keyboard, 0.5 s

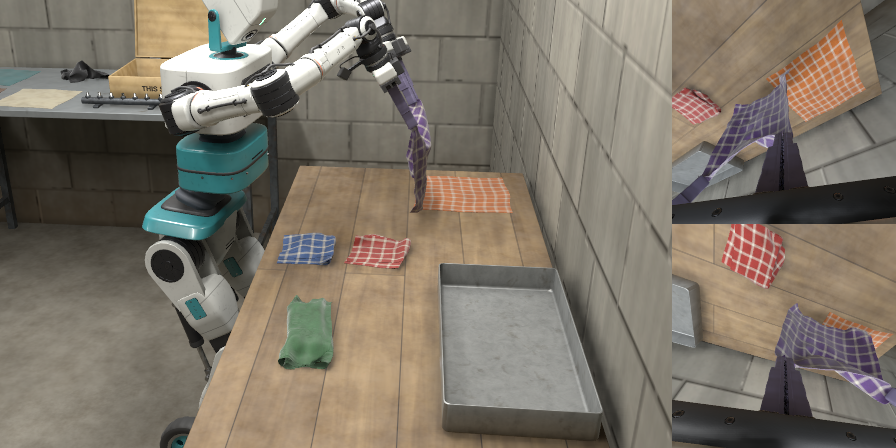R 184 577 1898, 49 87 6, -11 0 99, 2. L 206 577 2107, 44 85 -30, 56 0 83, 2. Base. Camera 876, 0 41 91, 100 0 0

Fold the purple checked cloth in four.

R> a37 f36 w9 q2 j1 z3 L> a38 f36 w16 i1 e1 j2 x2
